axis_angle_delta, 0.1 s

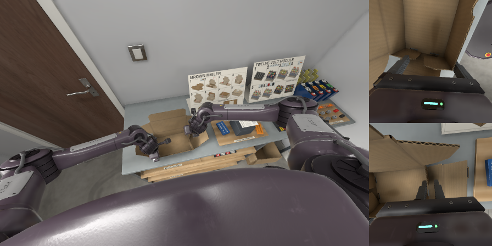R 463 -133 105, 35 1 -94, 2 -100 -1, 18. L 407 102 60, 25 2 -97, -97 -7 -25, 110. Base. Head -12 58. Camera 121 -14 778, 52 -11 -85, -21 -98 0

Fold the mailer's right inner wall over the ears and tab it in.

right position: -0.3 -3.9 4.3; rotation: 0.47 0.71 0.52 0.4; gripper: 2.3
left position: 0.0 0.0 -0.5; rotation: 0.08 1.00 0.03 1.6; gripper: 10.4
base: 0.0 0.0 0.0
